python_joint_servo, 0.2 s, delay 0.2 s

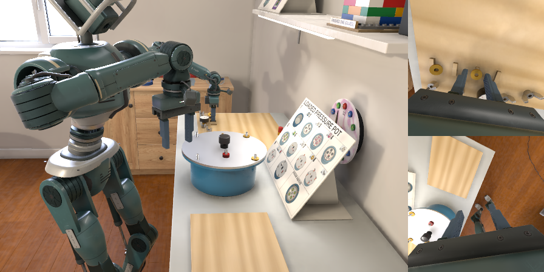R joints 103 46 -85 102 -77 102 88, 444 -202 294, 0 0 -100, -51 -86 0, 58. L joints 88 103 -116 78 -84 64 -4, 223 678 32, -1 1 -100, 39 -92 -1, 38. Torso joints 465. Base. Camera 787 -902 635, -33 86 -39, 93 37 1
right.servo_j([1.806, 0.808, -1.485, 1.785, -1.350, 1.784, 1.539])
right.gripper.move(0.058)
left.servo_j([1.544, 1.805, -2.021, 1.354, -1.464, 1.115, -0.072])
left.gripper.move(0.038)
torso.move(0.465)
base.move(0.000, 0.000, 0.000)

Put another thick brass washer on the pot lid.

left.servo_j([1.541, 1.801, -2.029, 1.352, -1.459, 1.104, -0.072])
left.gripper.move(0.000)
